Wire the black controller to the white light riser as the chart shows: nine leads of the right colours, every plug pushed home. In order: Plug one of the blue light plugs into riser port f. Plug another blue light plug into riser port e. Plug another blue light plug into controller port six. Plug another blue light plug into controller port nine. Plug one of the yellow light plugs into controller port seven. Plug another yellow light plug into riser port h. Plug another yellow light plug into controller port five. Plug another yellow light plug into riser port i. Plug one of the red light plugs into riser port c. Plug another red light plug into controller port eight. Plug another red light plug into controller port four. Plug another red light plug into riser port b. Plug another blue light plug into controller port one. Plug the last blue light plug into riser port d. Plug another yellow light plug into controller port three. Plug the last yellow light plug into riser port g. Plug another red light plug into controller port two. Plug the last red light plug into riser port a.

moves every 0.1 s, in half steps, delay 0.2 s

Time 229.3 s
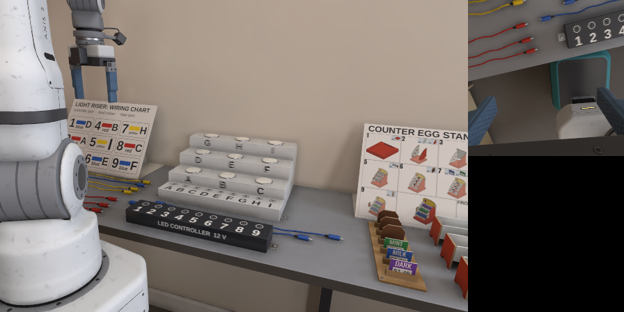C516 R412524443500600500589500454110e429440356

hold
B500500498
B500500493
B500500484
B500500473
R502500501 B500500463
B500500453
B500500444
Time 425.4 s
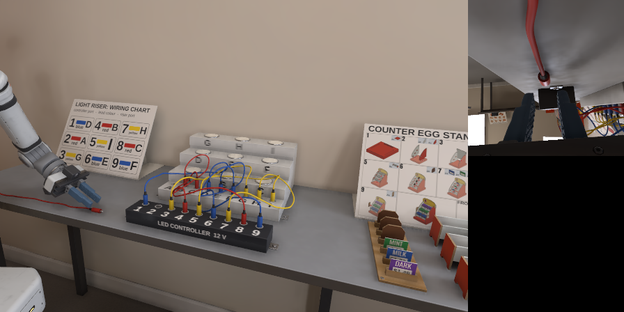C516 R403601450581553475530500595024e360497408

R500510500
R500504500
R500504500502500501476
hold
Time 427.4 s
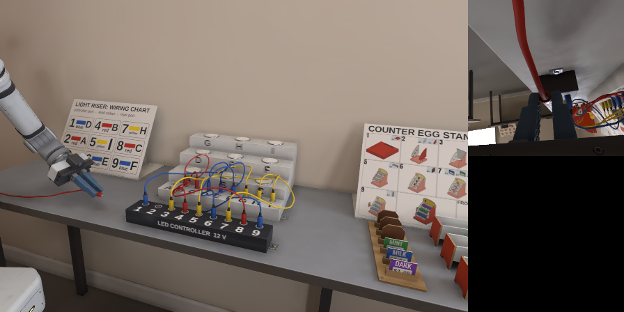C516 R407586448573563474542488590012e365487390

R546434485539534520500
R548440486539532520500
R550448487541532521500
R550454487541532521500
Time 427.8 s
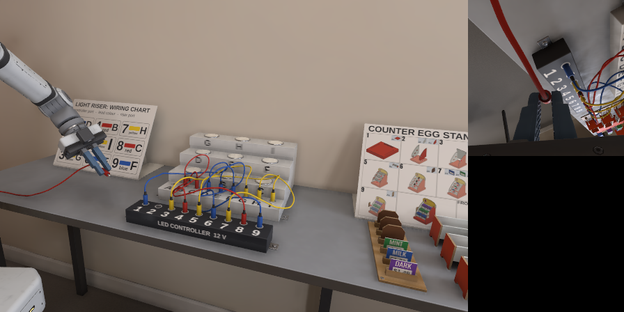C516 R416570445557580480565472571012e369482373

R551458490539532520500
R552462491539532520500
R552468492541532521500
R552474492541532521500
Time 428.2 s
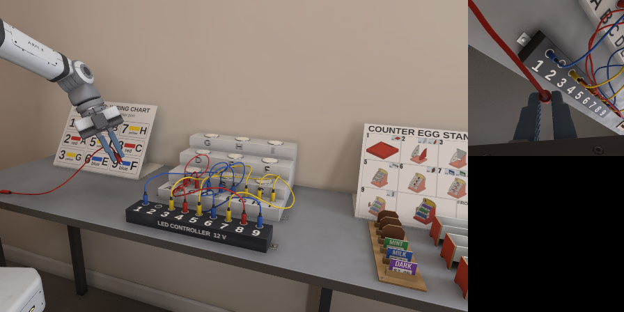C516 R427561442540591494583466543012e369480362

R549480493539532520500
R548484495539532520500
R545492496539532520500
R543500497541532521500
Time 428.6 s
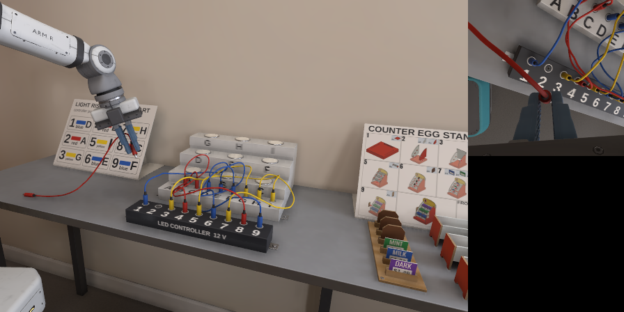C516 R439555441525595518596473508012e369480358

R537512501541532521500
R532522501539532520500
R523544502534526517500
R514566502527520514500
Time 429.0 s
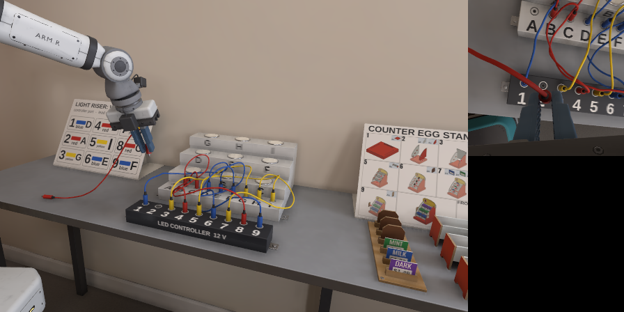C516 R447558441518590541597490478012e370480357

R505588502515512507500
R502600501505506502500
R499596502
R501580503
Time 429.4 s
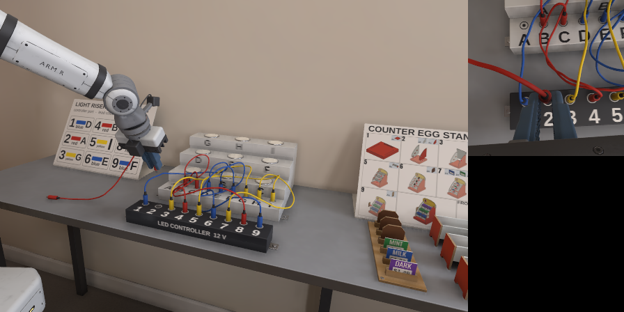C516 R449572441517585550595500468012e375481360

R501552503500500500500
R501528503
R499510502
R499502502
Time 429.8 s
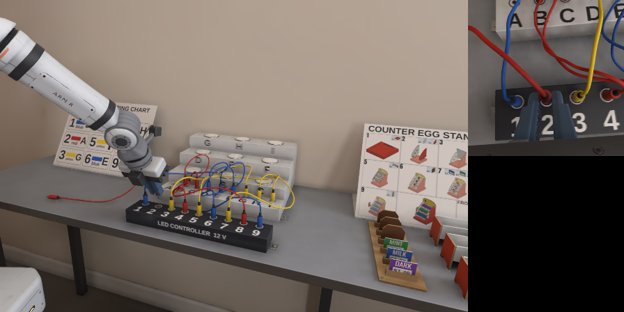C516 R449587441517585550595500467012e381482365

hold
hold
R500506500
R498514499
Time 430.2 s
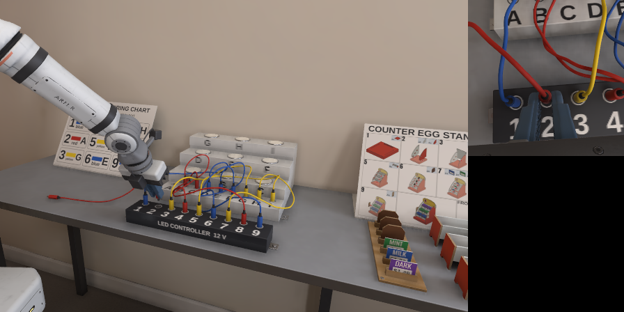C516 R449588442517585550595500467012e381482365

R498518499
R500516500
R500516500
R500518500
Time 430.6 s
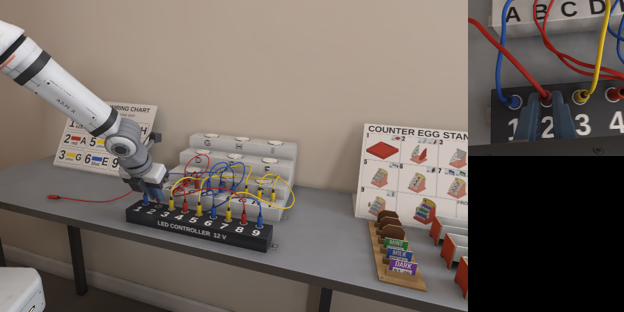C516 R449591442517585550595500467012e383483367

R498520499
R500524500
R500522500
hold
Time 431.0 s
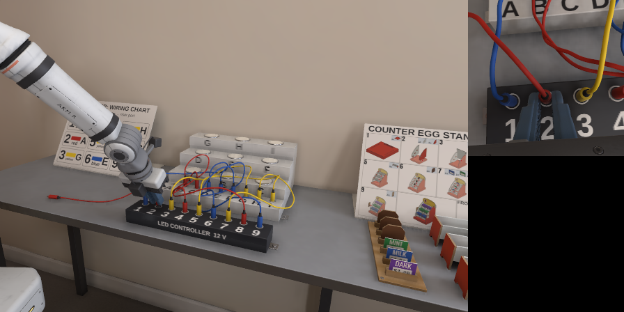C516 R449594442518584551595500467012e384483368

R500504500
R500498500
R500496500
hold
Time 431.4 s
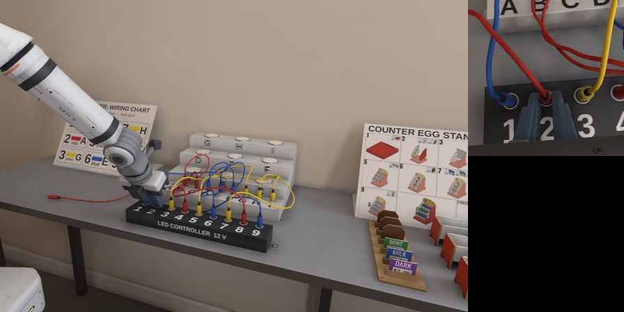C516 R449595442517585551595500467012e385483368

hold
R500496500500500500513
hold
hold
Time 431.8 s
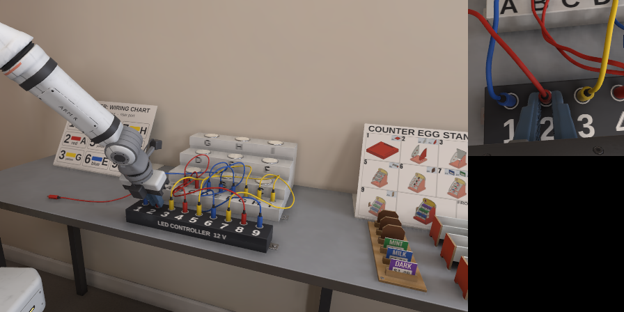C516 R449595442517585550595500467012e385483368

hold
R499500497
R497494492
R495484487
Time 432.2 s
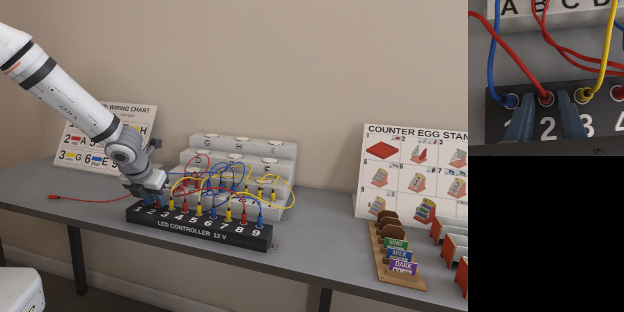C516 R449594442517585550595500467025e384483368

R494464480
R493444477
R493418482
R496402489499500502500
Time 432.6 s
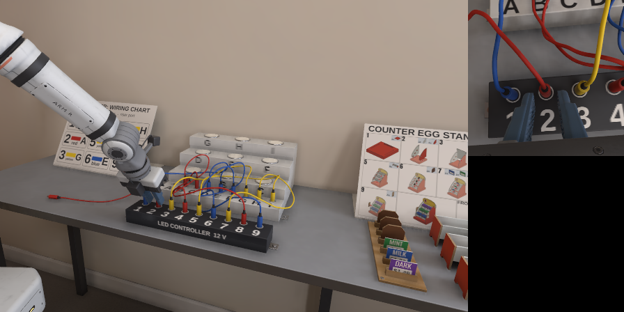C516 R448589438517585550595500467025e379481363

R495402496497504507500
R488412501492510514500
R475434506487518525500
R463456510481524533500
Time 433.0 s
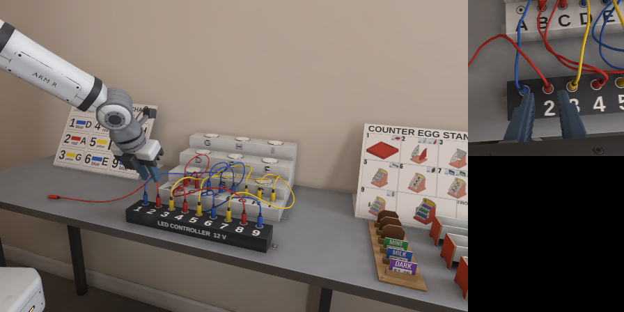C516 R447569436515586548594503465025e370480356

R449478517477528536500
R436492522477530538500
R425504526478530540500
R421510530478528540500
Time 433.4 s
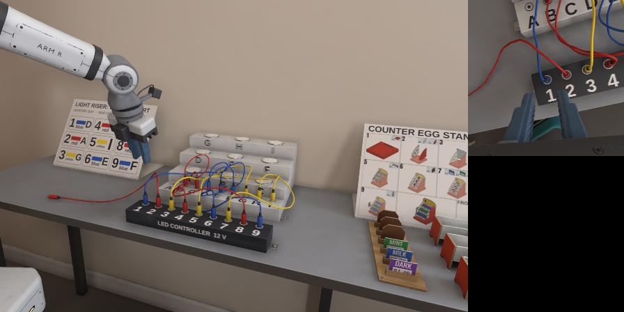C516 R438560439502594534583517447025e372480358

R415516534478528540500
R409520536477530542500
R405526536477530542500
R404530538479530541500
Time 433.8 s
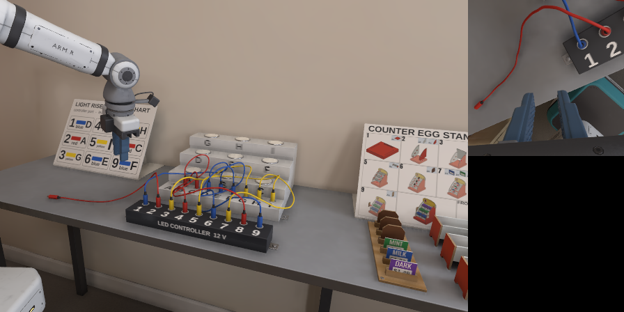C516 R420563445480596519562528427025e376481366

R402532537479530541500
R403536540477528542500
R403540540477528542500
R405544541479530541500
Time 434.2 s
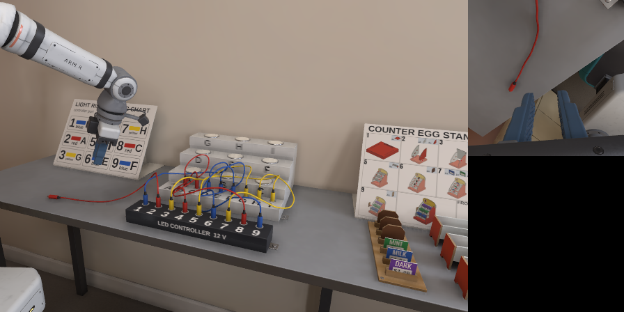C516 R400569453455589511535529411025e379484376

R406546539479532541500
R410548541478530540500
R417554538478530540500
R425558535480530539500
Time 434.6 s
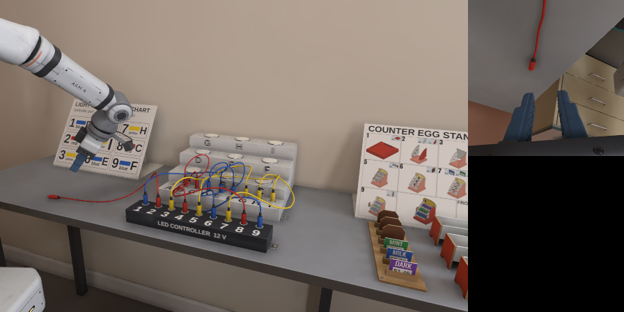C516 R377579463431572509504517401025e382488387

R439560530483526532500
R454558523487520525500
R472546514493512515500
R486530507499506508500
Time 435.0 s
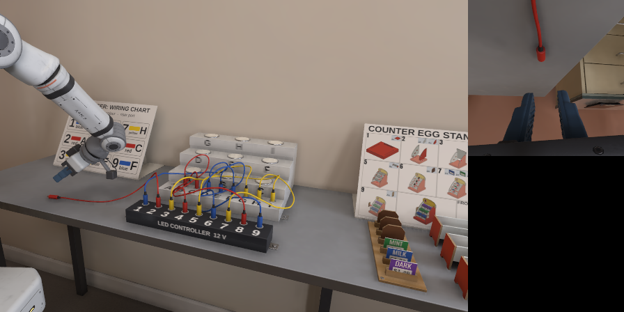C516 R365590469419557513486503401025e385494400

R495514502
R499506502
hold
hold
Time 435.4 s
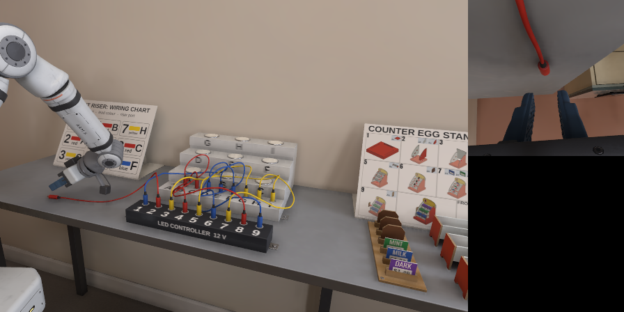C516 R362596470416552516482500402025e386497403

R493510501499498497500
R484522502499496497500
R480532504500496500500
R485536504500496500500
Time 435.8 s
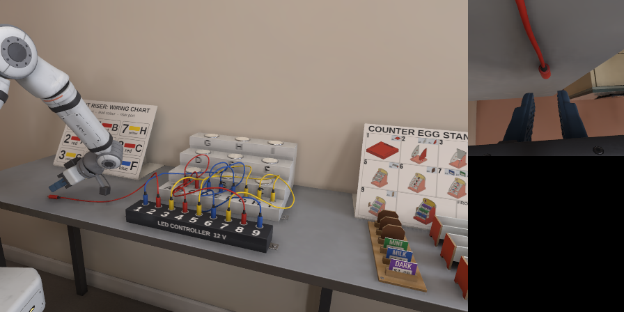C516 R361598470417553514483500401025e386497404

R491532500
R496522500
R500512500
hold
